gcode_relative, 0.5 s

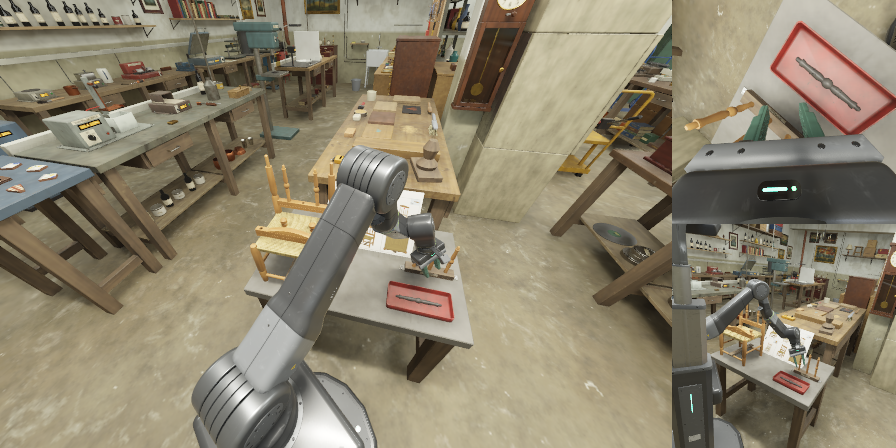R 18 -655 137, -30 -24 -92, 23 92 -32, 43. Base. Head -43 42. Camera -109 -60 815, 55 -50 -67, -68 -73 0

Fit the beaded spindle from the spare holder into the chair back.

G91 G1 X-12.1 Y-35.3 Z23.2 A-2.2 B-14.4 C-13.2 S42.5
